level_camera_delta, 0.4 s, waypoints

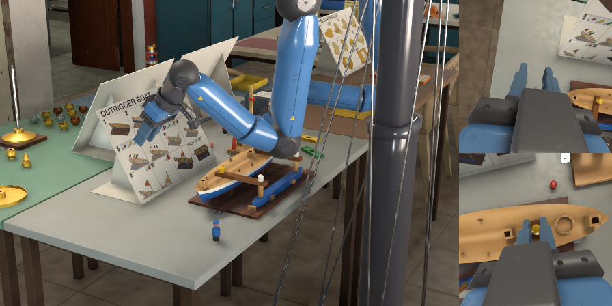R 91 800 2252, -44 86 26, 51 0 86, 17. L -222 638 1840, -50 82 29, 51 1 86, 30. Base. Camera 901, 0 35 94, 100 0 0

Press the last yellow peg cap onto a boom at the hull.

R500498500500500499491 L499501501500500500500 B500500500
